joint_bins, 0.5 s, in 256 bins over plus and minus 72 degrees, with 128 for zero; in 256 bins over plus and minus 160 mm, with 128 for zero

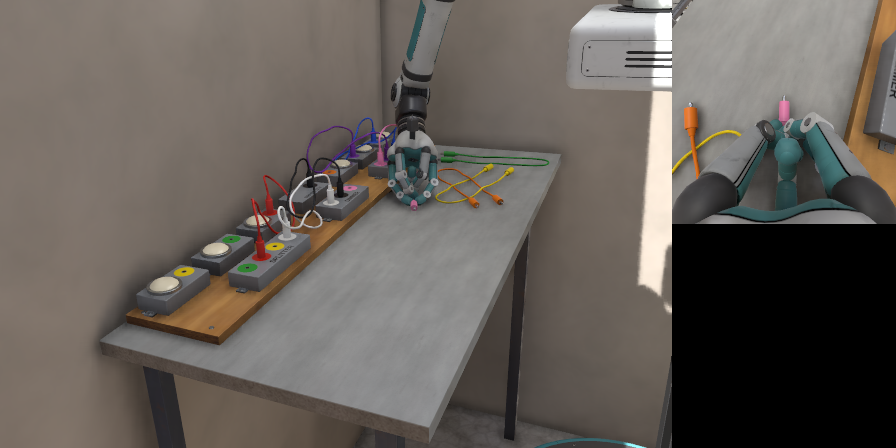R joints 29 73 84 31 62 -19, 472 -95 14, -25 65 -72, 75 -34 -57, 20, tips 0 21 115, -5 4 130, 6 7 145, 15 -17 85, -9 -3 145. Torso joints 884. Base. Camera 79 1074 473, 41 -83 -38, -91 -42 -5

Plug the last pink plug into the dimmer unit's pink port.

128 128 128 128 128 128 7 128 128 128 128 128 128 129 131 130 128 128 128 126 128 130 128 128 128 128
